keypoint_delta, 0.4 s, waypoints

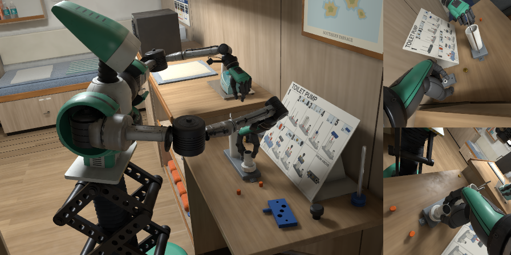R 143 658 1144, 0 100 1, -72 -1 69, 25, tips 15 27 124, 24 68 125, 6 66 124, -10 40 63, -21 39 56. L 156 577 1498, -1 100 0, -56 0 83, 11, tips 15 -28 124, 15 -66 126, 6 -44 74, -10 -40 66, -22 -39 60. Base. Camera 1550, -4 42 91, 100 10 0

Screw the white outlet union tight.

R500501501472499501528500497t502513497i499492498m500495499r500500496l500501496 L499500500498499504503499496t500500500i500500500m500500500r500500499l500500500 B500500500
